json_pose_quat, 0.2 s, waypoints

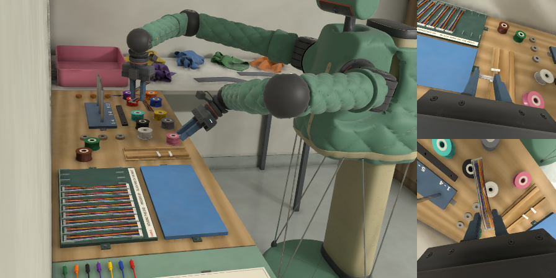R 790 -155 948, -1 -2 -100, -82 58 0, 26. L 667 68 884, 76 1 -65, 1 -100 0, 32. Base. Camera 1077 1688 1545, -28 -89 -37, -96 26 9
{"right": {"position": [0.790, -0.155, 0.948], "rotation": [0.010, 0.460, -0.888, 0.007], "gripper": 0.026}, "left": {"position": [0.667, 0.068, 0.884], "rotation": [0.004, -0.907, -0.004, -0.421], "gripper": 0.032}, "base": [0.000, 0.000, 0.000]}

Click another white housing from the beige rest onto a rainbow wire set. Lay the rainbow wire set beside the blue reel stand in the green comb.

{"right": {"position": [0.788, -0.087, 0.948], "rotation": [0.008, 0.628, -0.778, 0.005], "gripper": 0.001}, "left": {"position": [0.669, 0.092, 0.895], "rotation": [0.005, -0.907, -0.005, -0.422], "gripper": 0.000}}
